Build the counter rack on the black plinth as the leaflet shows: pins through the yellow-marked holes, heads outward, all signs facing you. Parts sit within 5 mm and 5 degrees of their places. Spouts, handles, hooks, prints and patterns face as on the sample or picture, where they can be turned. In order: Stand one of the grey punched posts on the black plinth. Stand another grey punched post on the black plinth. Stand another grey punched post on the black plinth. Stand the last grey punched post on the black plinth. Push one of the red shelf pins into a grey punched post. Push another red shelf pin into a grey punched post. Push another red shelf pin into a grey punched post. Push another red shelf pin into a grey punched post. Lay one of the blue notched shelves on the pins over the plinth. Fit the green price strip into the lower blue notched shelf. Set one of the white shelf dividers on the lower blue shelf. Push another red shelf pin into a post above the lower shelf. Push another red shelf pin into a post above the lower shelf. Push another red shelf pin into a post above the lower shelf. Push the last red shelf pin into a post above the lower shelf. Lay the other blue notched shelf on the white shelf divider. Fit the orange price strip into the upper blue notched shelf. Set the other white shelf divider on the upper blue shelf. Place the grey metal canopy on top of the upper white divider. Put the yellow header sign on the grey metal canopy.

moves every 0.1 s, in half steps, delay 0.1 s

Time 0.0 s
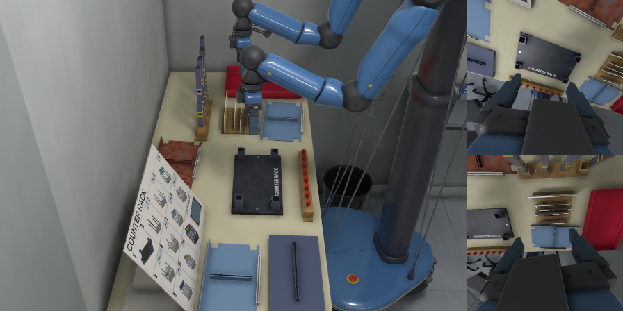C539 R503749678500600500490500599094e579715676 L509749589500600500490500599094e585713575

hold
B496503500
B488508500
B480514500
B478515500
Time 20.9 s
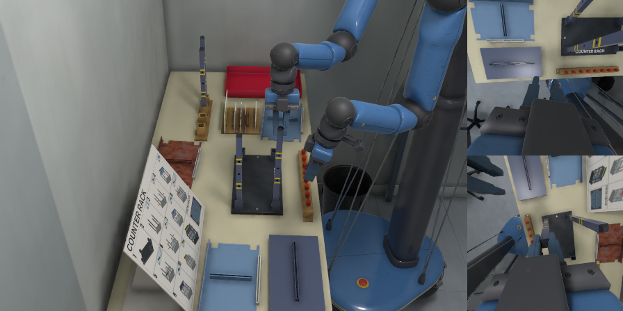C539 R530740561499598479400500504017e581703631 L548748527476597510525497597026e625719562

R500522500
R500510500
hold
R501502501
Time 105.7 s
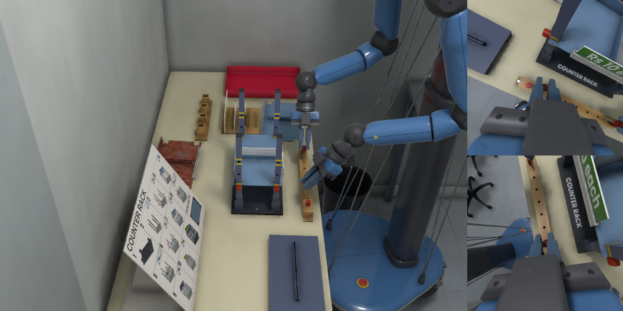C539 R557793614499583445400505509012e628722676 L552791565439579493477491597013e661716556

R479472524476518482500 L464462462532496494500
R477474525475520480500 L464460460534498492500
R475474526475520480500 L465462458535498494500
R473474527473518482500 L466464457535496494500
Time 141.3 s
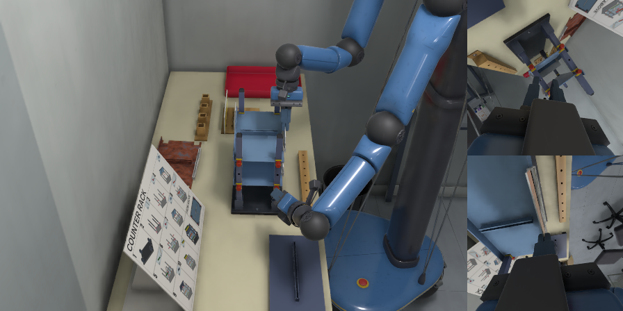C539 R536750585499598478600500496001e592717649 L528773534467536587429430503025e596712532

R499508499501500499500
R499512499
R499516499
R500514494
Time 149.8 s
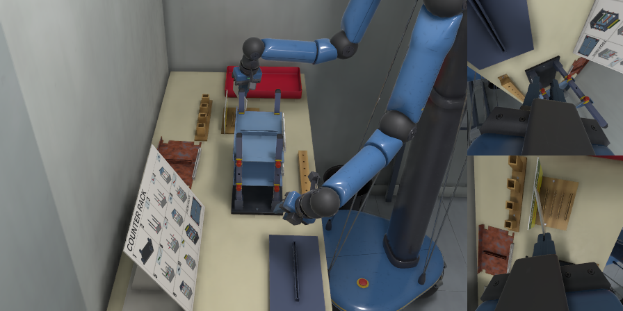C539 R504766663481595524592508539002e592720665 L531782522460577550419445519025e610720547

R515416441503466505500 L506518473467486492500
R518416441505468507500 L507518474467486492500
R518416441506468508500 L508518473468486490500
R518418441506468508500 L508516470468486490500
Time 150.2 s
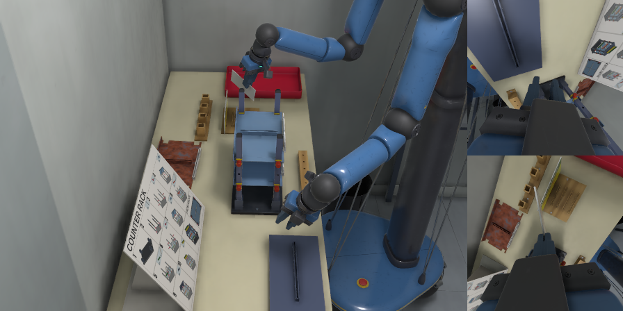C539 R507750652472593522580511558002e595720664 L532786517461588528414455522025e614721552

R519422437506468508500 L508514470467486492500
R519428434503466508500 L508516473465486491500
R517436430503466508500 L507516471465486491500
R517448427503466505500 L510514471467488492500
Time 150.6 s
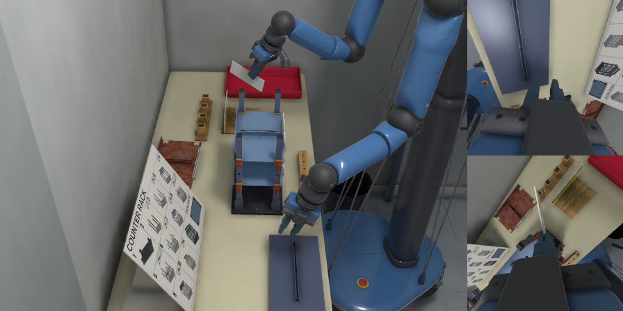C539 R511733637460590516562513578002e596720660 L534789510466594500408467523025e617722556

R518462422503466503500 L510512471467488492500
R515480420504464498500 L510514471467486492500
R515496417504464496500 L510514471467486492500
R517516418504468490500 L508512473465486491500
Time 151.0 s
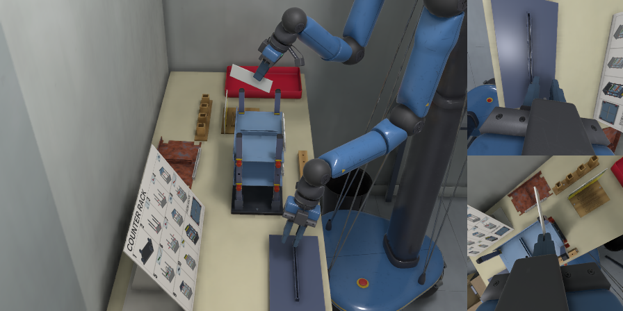C539 R515726620456590508538510592002e594719655 L536792503473592473405478520025e619722559

R517528418505470486500 L508510473465486491500
R515540423505470483500 L510510471467486492500
R517546427505472480500 L513512471467486492500
R516542437503476481500 L511512472465486491500
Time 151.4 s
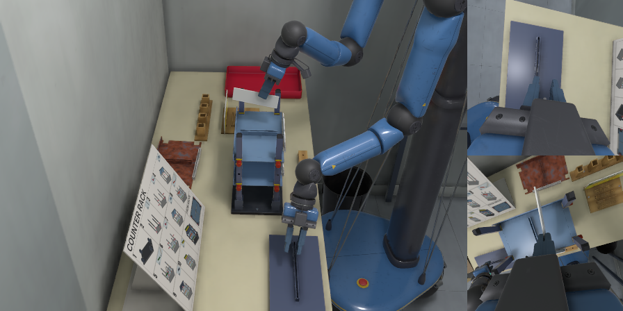C539 R519733602466594503517503599002e591717648 L538795497483583448402489514025e618722559

R513538450502480486500 L510510474468486490500
R508538470502488491500 L509508478473488492500
R504538490 L508508483476492494500
R501530499 L506508490484494497500
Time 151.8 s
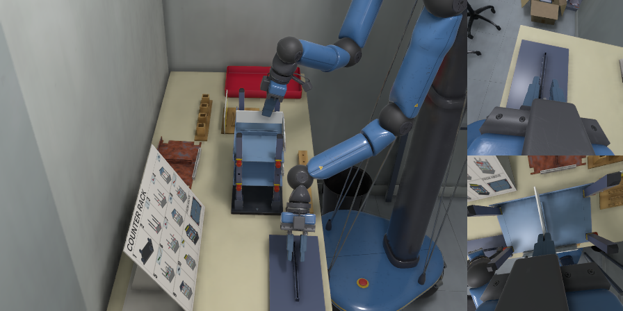C539 R521742592475597501505500600002e589715644 L540798492494570429400498506025e612721558

R501520501 L503508494493496499500
R501510501500498500500
hold
hold
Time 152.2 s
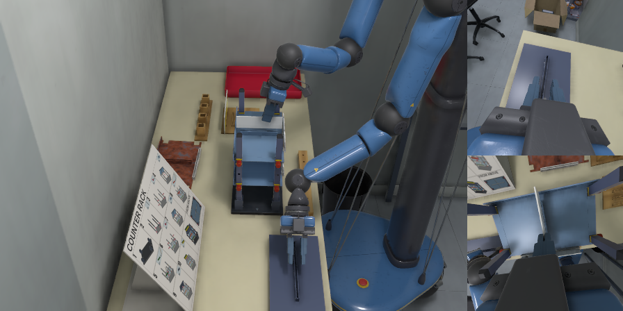C539 R521746592475597501504500600002e590715645 L540799490496566425400499504025e608721557

hold
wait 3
R500504500 L501506501
R500510500 L501514501
R500512500 L500522500
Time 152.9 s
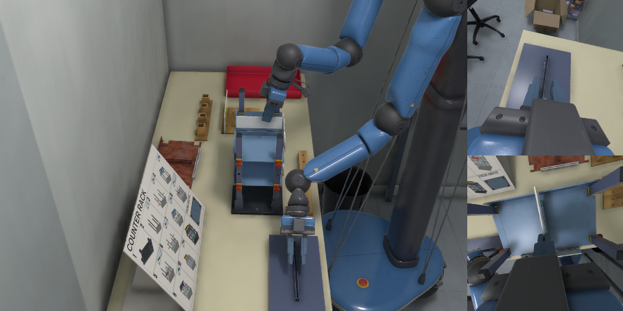C539 R521747592475597501504500600002e590715645 L540800490496566425400499504025e607720557

R500512500 L500528500
R497508500 L500526500
R497506500 L500518500500500500476
R500514500 L501510501
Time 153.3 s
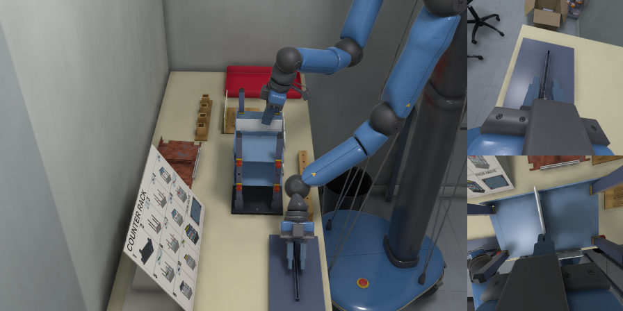C539 R521749592475597501504500600002e590715645 L540805490497566425400499504025e604720555

R503524500 L500504500
R504516501 L500502500
R503504500
hold
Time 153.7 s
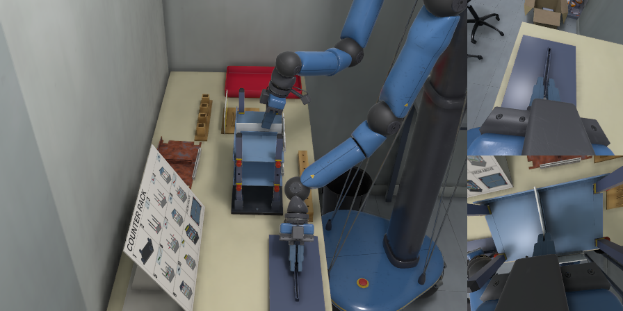C539 R521753592474597501504500600002e591716646 L540807490496566425400499504010e602719555

hold
hold
hold
R500500500500500500510
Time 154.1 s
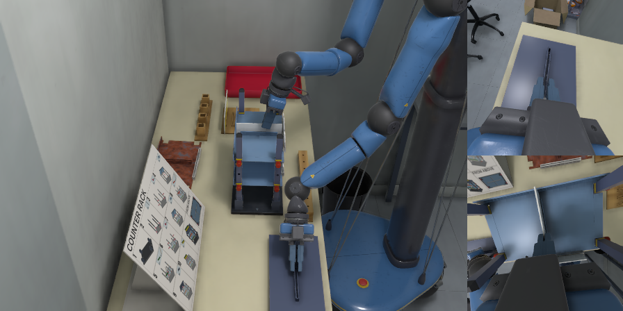C539 R521753592474597501504500600002e591716646 L540807490496566425400499504010e602719555

R500500500500500500509
hold
hold
hold
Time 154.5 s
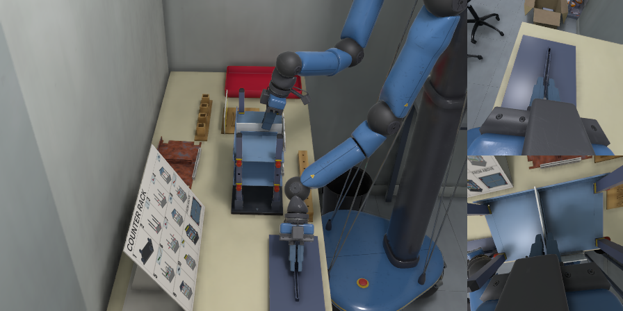C539 R521753592474597501504500600011e591716646 L540807490496566425400499504010e602719555

hold
R500492500 L500494500
R500480500 L500480500
R500468503 L495462503500508500500
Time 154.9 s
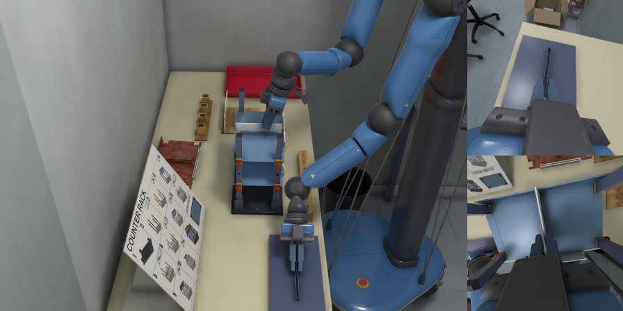C539 R521751592475597501504500600011e591716646 L540805490497566425400499504010e604720555

R500462506 L487450512499518501500
R498468523500498500500 L481444518499526501500
R494480548500496500500 L476440521499534501500
R491492573500492500500 L473440524497536503500
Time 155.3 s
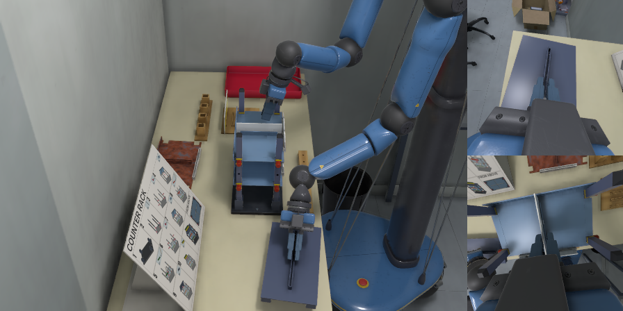C539 R520745597474597501502500600011e591716647 L536794494481566427403498523010e616722560

R487496593499488499500 L472442526497536503500
R486500603499488499500 L472442526499538501500
R489504605500488500500 L472442526500538503500
R499508603501488501500 L473444527500536503500
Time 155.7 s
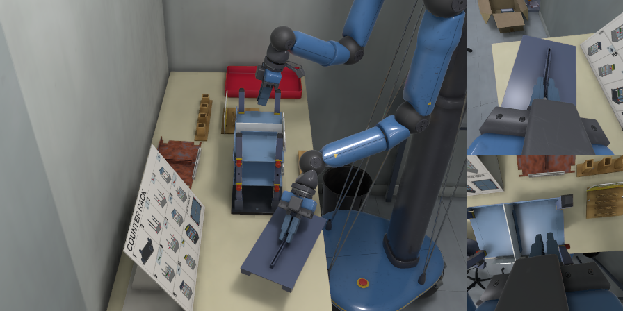C539 R517745619475597497493501600011e595720658 L530781500460566436414497551010e627723563

R513512603500488500500 L476444527499536501500
R532518596500486500500 L478444528497538503500
R551526583501484501500 L478446531500538503500
R566532573503486500500 L478446531500536503500
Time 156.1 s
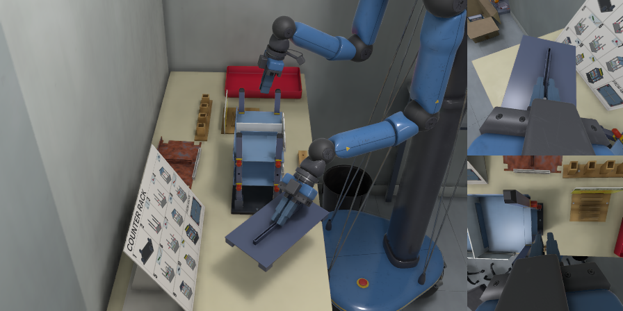C539 R522748638475597494483501599011e604722666 L525771506444565448430496571010e631723565

R577534564501486501500 L479446530499536501500
R574532555501486501500 L478446531499538501500
R564528546501490501500 L478446531499538504500
R547522534500494500500 L478446531499536504500
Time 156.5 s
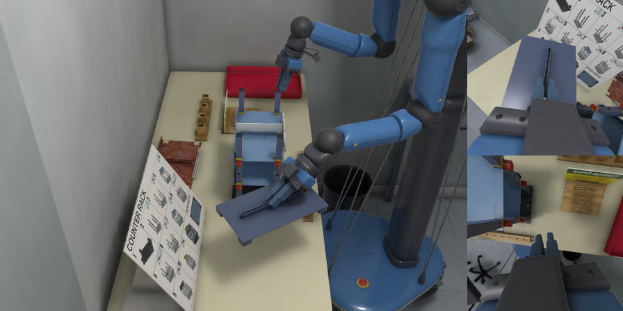C539 R539755652475597492473500596011e625722673 L520759513431564467453495588010e633723566

R528514520501496499500 L478444531500536503500
R512506511501496499500 L478444531500538503500
L479444532500538503500
L481448534500536503500
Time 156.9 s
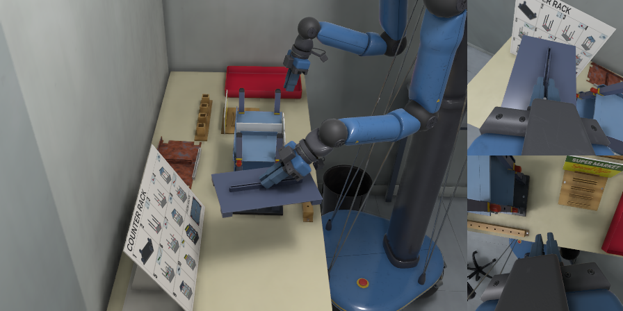C539 R544758656476597492469500595011e635721674 L515745521422562491484494599010e629723565

L482448535500536503500
L485452538500538503500
L487454539500538503500
L490462542499536501500
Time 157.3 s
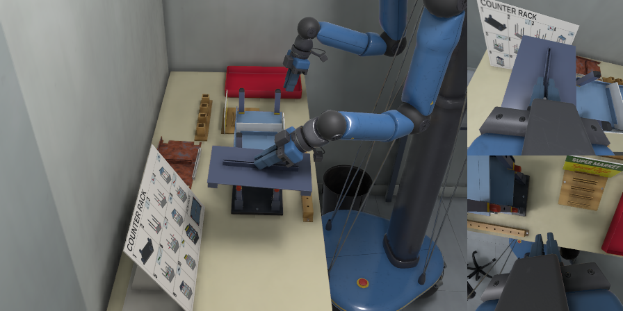C539 R544758656476597492469500595011e634721674 L511735529422561515513494599010e622723561

L491468546499536501500
L494474548499536501500
L497478551497536500500
L500484554497536500500
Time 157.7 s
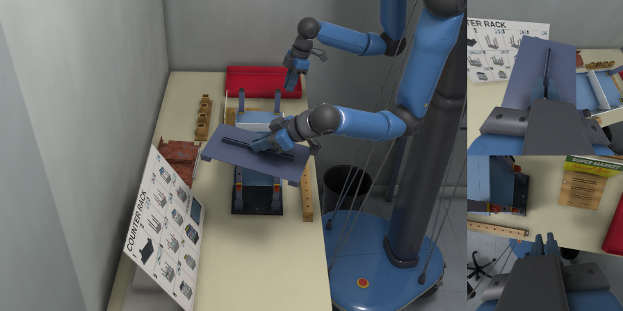C539 R544758656476597492469500595011e634721674 L510729539427561533537495593010e618722558

L502488555497538500500
L505492558497538500500
L505496558497536500500
L505498561499536499500
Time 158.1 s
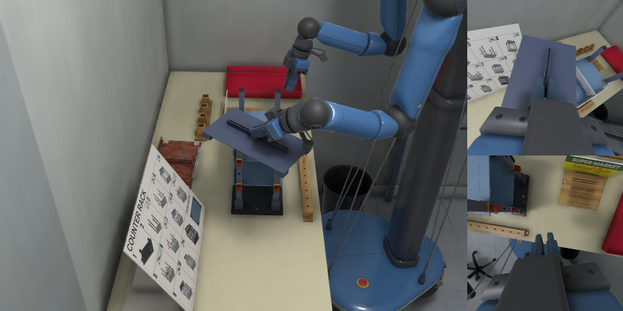C539 R544758656476597492469500595011e634721674 L510728551440562551563497578010e612721556

L508496560497536497500
L509496562496536499500
L509496562497538500500
L509496559497538500500
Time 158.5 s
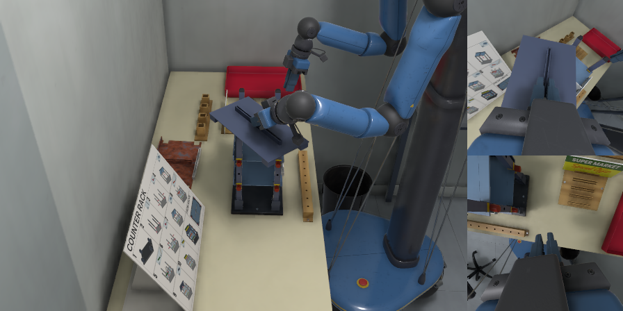C539 R544758656476597492469500595011e634721674 L512727567460564565584498554010e605720555

L509494559497536500500
L509494559500536500500
L509492559500538500500
L509492559499538499500
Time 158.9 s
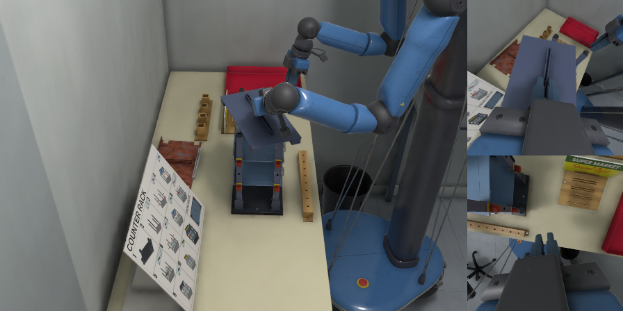C539 R544758656476597492469500595011e634721674 L514727579478565573595499531010e600718555

L509494559499536499500
L507496555499532501500
L507496546499528501500
L506498532500520500500
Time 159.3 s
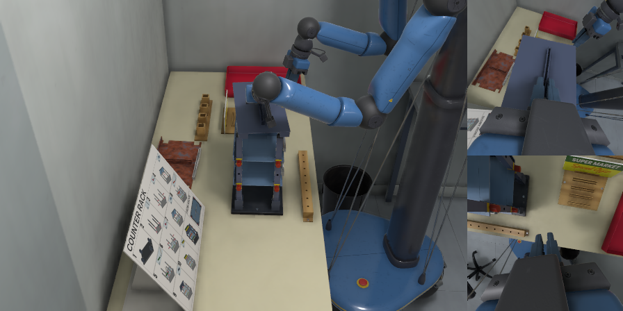C539 R544758656476597492469500595011e634721674 L515726593500566575600499501010e590715558

L504502517500510500500
L502502507500504500500
hold
hold
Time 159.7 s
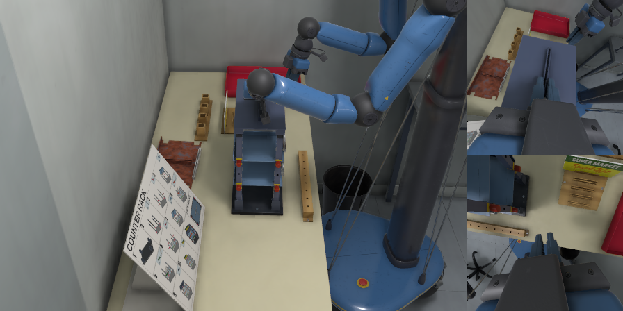C539 R544758656476597492469500595011e634721674 L516727595504566575600499496010e589715559

hold
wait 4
L503506500
L503512500
L500514500
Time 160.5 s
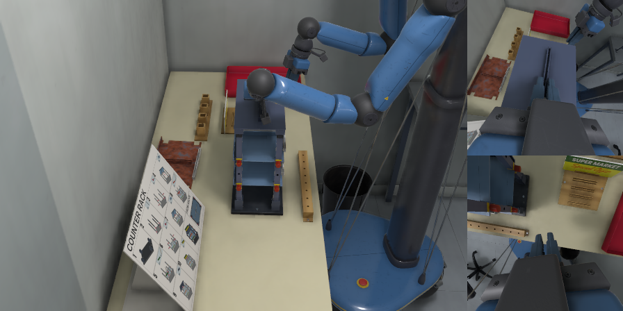C539 R544758656476597492469500595011e634721674 L516727595504566575600499496010e589715559

L500514500
L503514500
L501514499
L500514500
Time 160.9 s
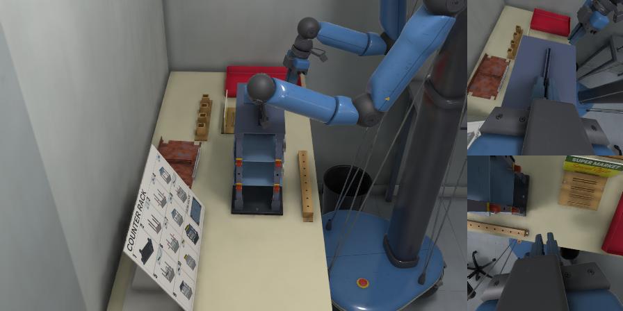C539 R544758656476597492469500595011e634721674 L516731595504566575600499496010e590715559

L500512500
hold
hold
hold
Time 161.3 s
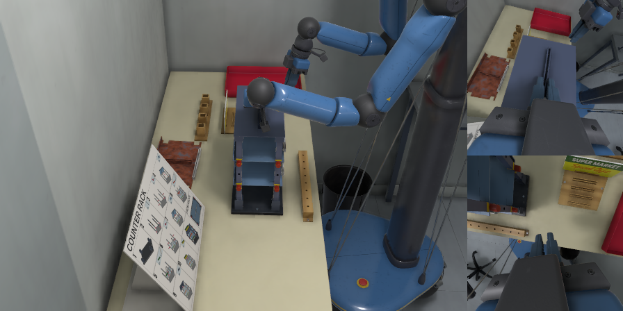C539 R544758656476597492469500595011e634721674 L516733595503566575600499496010e591715559

hold
L501502501500500500511
hold
hold
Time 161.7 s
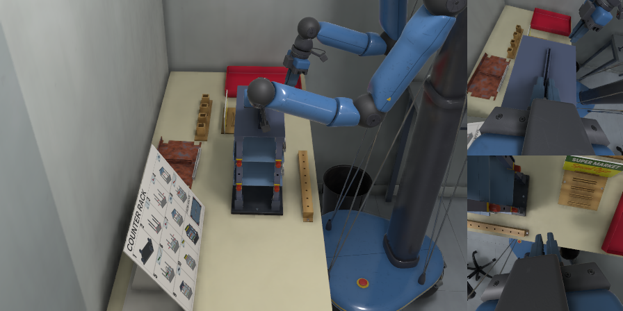C539 R544758656476597492469500595011e634721674 L516733595503566575600499496010e591715559

L500502500
hold
hold
R499498501499498501505 L500492500
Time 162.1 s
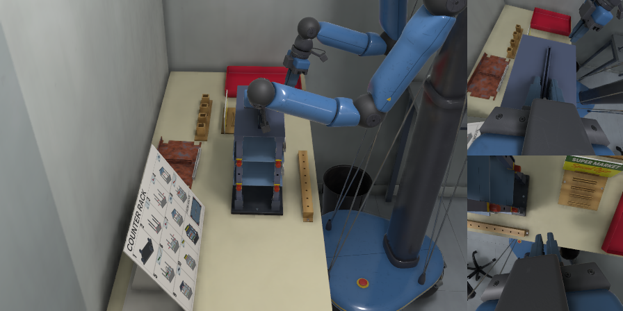C539 R544758656476597492469500595011e634721674 L516734595503566575600499496021e591716559

R490498505497496503500 L500480500
R479496511493490505500 L500474497
R467494516491482508500 L500474492500496500500
R454492521489476509500 L494478476501490501500
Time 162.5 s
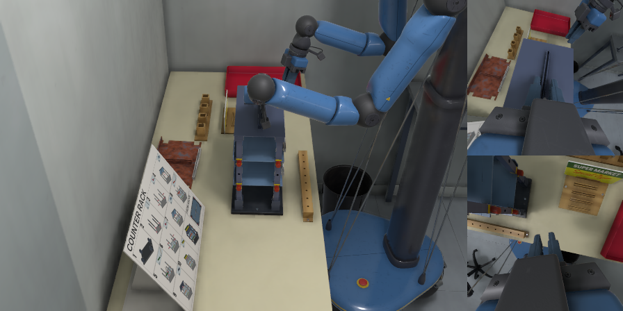C539 R541757658474596487464503593016e634721672 L516729595503566575600499497021e590715559

R447492523485472511500 L489484452503484503500
R446490524484470512500 L488486430504478504500
R448490526487470512500 L488486411503474503500
R448490526487470512500 L487490400501472501500
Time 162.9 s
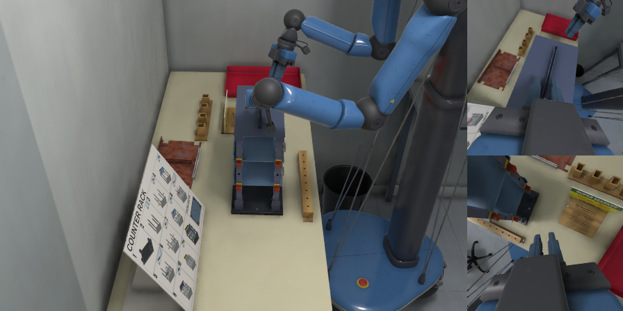C539 R529756663471591470444509582016e625722669 L514726582491564576599501511021e592716556

R448490526484470512500 L489498399501474501500
R448490526484470512500 L490510400500478500540
R448490526487470512500 L490520400499480499540
R448490526487470512500 L490528400498480496540
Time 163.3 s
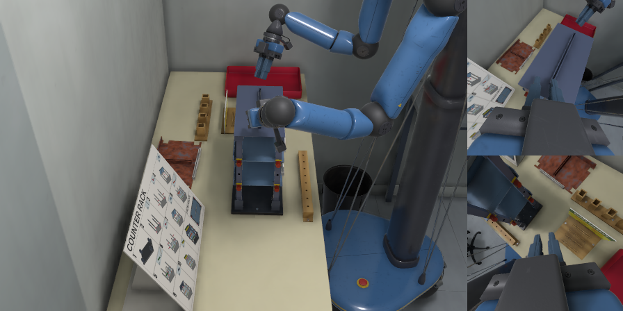C539 R516753670472582451423511563016e606722674 L511727557475563573595501531021e594715547

R449488527485470511500 L490534403497480495540
R450488525485470511500 L492532413497482497540
R450490525485470511500 L494526428499486499537
R451490528485470514500 L496518448497490497500
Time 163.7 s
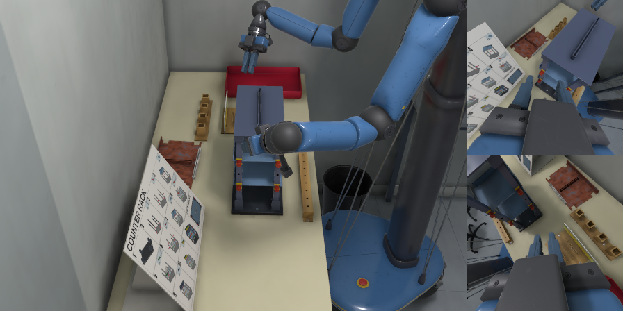C539 R504751675479573435410511541016e590718682 L509734537467565569590499544062e593713540

R451488528485470514500 L497510470499494499500
R451490528485470511500 L499504486
R452490530485470511500
R458490526488474511500 L500500500
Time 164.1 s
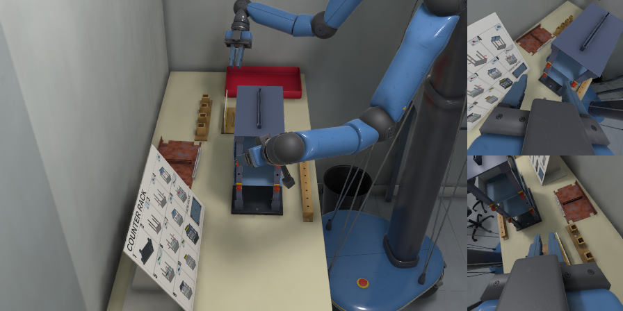C539 R493748682489563423402505518016e571708692 L508735533466565568589499546071e592712539

R464492522489478509500 L500500500499498499500
R475494516492484506500
R486496509496490504500
R495498503
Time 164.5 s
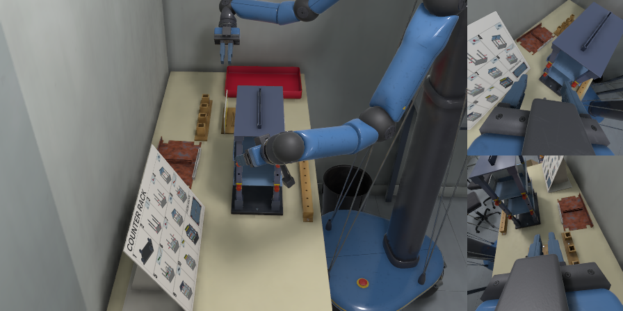C539 R487747686496557418400501505016e561699698 L508735533466566567588499547071e592713539

hold
R500500500500500500500
R500500500
hold
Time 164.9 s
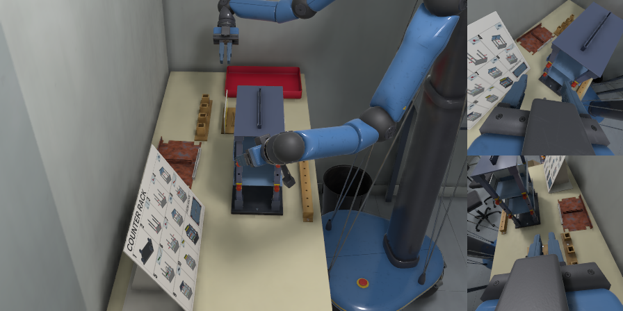C539 R487747686497557418400500504016e559697699 L508735533466566567588499547071e592713539

R500502500 L500502500
R500512500e500512500 L500512500e500512500
R500524500e500526500 L501524501e500526500
R500534500e500538500 L501534501e500536500
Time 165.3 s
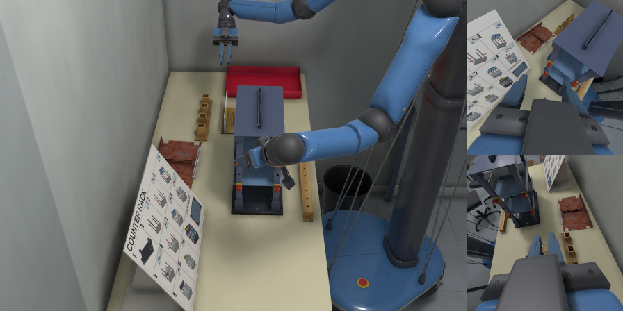C539 R487749686497557418400500504016e559698699 L508738533466566567588499547071e592714539

R500542500e500540500 L500544500e500540500
R500550500e497538500 L500550500e501542501
R500546500e497538500 L500544500e500540500
R500538500e500540500 L500540500e500540500
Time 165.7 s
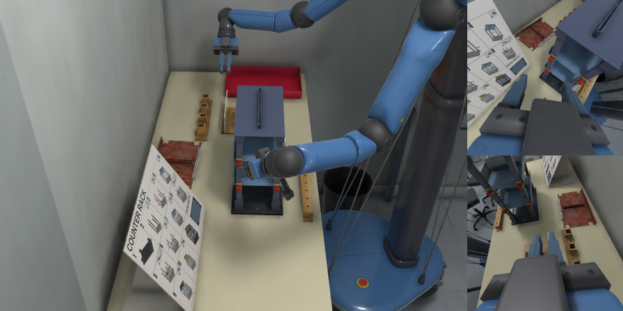C539 R487761686497557418400500504016e558708699 L508749533466566567588499547071e593725539

R501536501e500540500 L500538500e500540500
R503540500e500540500 L501538499e500540500
R501540499e500540500 L501538499e500540500
R500540500e500540500 L500540500e500540500
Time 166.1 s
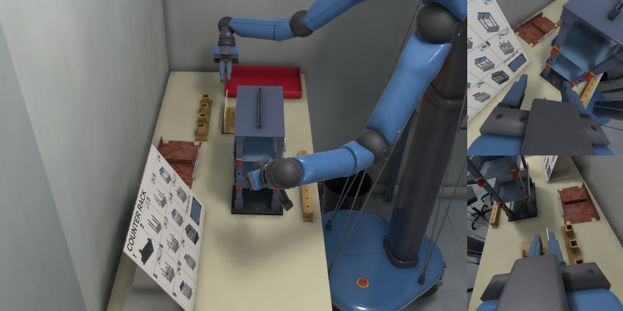C539 R487769686497557418400500504016e558717699 L508758533466566567588499547071e593734539

R500538500e500540500 L500540500e500540500
R500536500e500540500 L500536500e500540500
R500538500e500540500 L501536501e500540500
R500540500e500540500 L501540501e500540500
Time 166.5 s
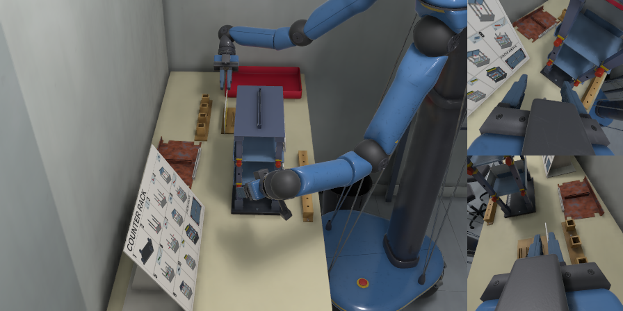C539 R487777686497557418400500504016e558724699 L508766533466566567588499547071e593740539

R500538500e500540500 L500540500e500540500
R500536500e501542499 L500536500e499540499
R500528500e504544498 L500528500e499540499
R501516501e503530500 L500516500e499526499
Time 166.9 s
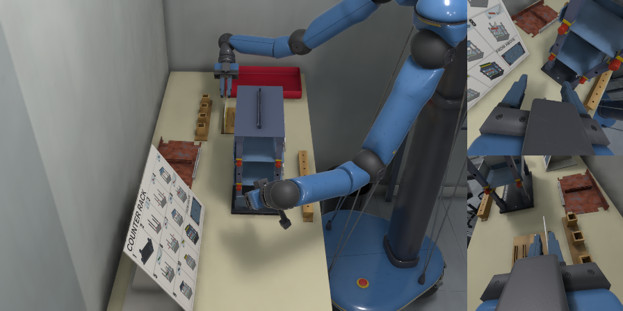C539 R487786686497557418400500504016e558733699 L508774533466566567588499547071e593749539

hold
hold
R501500499
hold
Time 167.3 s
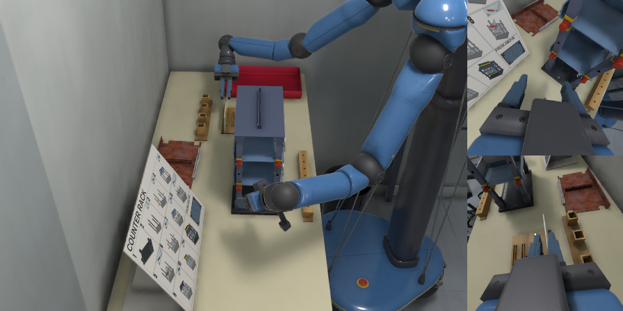C539 R487787686497557418400500504016e559737699 L508775533466566567588499547071e592753539

hold
R500508500
R501516499
R501526499
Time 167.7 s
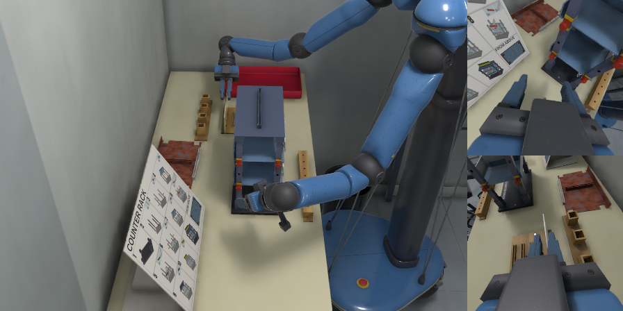C539 R487789686497557418400500504016e559737699 L508775533466566567588499547071e592753539

R501530499
R499526499
R500520500500500500484
R500512500
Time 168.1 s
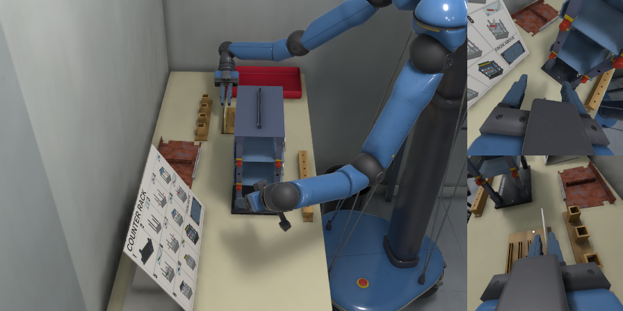C539 R487794685497557418400500504016e557735700 L508775533466566567588499547071e592753539

R500506500
R500504500
hold
hold
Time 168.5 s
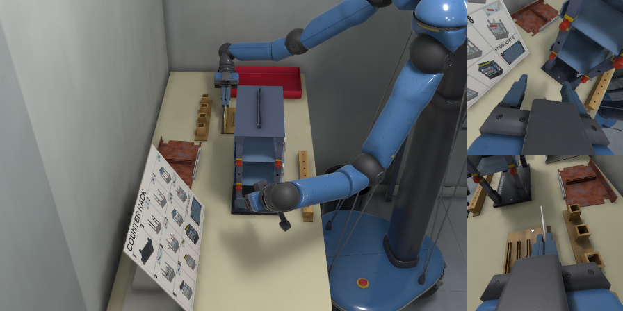C539 R487795685497557418400500504002e555733700 L508775533466566567588499547071e592753539

hold
hold
L500500500
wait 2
R503490500
R501472496
